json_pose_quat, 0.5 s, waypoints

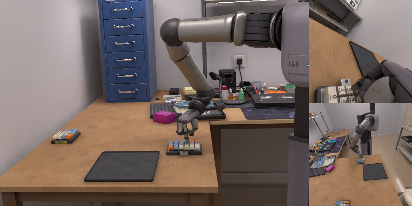R 136 -414 50, 21 10 -97, 98 -6 21, 0, tips 18 37 67, 15 40 105, 5 37 63, -9 34 55. Base. Camera 1040 461 464, -64 -74 -21, -75 66 -5
{"arm": {"position": [0.136, -0.414, 0.050], "rotation": [0.038, 0.720, 0.684, 0.112], "gripper": 0.000, "thumb": [0.018, 0.037, 0.067], "index": [0.015, 0.040, 0.105], "middle": [0.005, 0.037, 0.063], "ring": [-0.009, 0.034, 0.055]}, "base": [0.000, 0.000, 0.000]}

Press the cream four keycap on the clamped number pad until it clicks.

{"arm": {"position": [0.139, -0.413, 0.047], "rotation": [0.037, 0.717, 0.687, 0.113], "index": [0.015, 0.040, 0.104], "middle": [0.005, 0.036, 0.063], "ring": [-0.009, 0.034, 0.056]}}
